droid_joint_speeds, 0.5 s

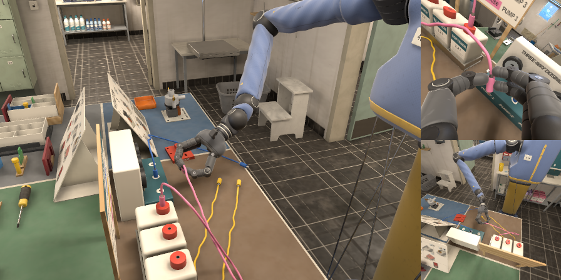R joints 46 70 -93 119 22 -26 128, 726 -296 147, 84 36 -40, 51 -77 39, 6, tips 0 -15 158, 15 11 160, -15 15 160. Torso joints 875. Base. Camera 900 581 764, -26 -83 -49, -96 29 0

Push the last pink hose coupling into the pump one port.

[-0.30, -0.35, 0.08, -0.46, 0.87, 0.33, 0.36, 1.00, 0.000, 0.000, 0.000, 0.000, 0.000, 0.000, 0.000, 0.000, 0.000, 0.000, 0.000, 0.000, 0.000]
